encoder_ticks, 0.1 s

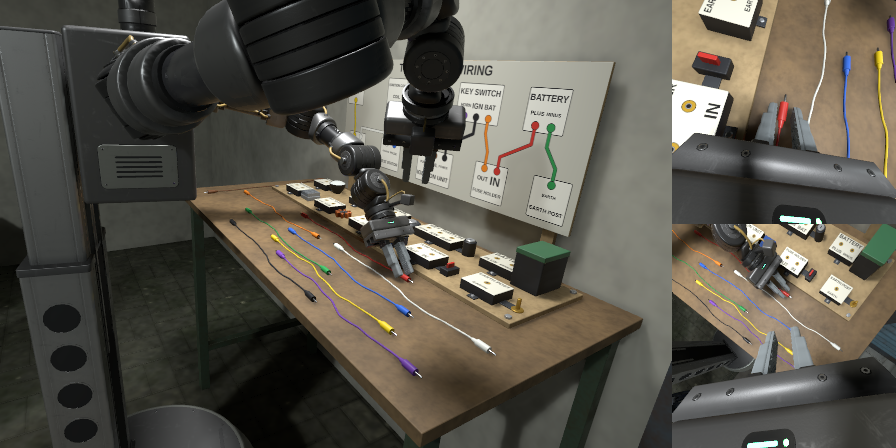R joints 120 72 -97 120 -71 24 88, 466 -345 274, 27 46 -85, 87 -50 0, 20. L joints 81 -4 -109 72 -26 -1 87, 558 -193 20, 14 -68 -72, -98 -21 0, 20. Torso joints 739. Base. Camera 102 -934 415, 34 88 -33, 94 -34 6
3415,2863,947,3414,1243,2315,3048,20,2971,2006,812,2865,1750,2037,3039,20,739,0,0,2048

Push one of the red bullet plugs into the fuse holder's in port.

3415,2863,947,3414,1244,2315,3048,20,2969,2006,811,2862,1751,2037,3037,20,739,0,0,2048
